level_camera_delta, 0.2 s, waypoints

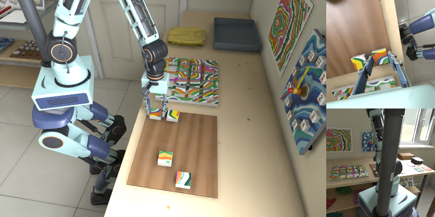R -33 676 667, -1 100 0, -98 -1 18, 50. Camera 712, 0 70 71, 100 1 0

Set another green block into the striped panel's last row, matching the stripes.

R500501500500500500491
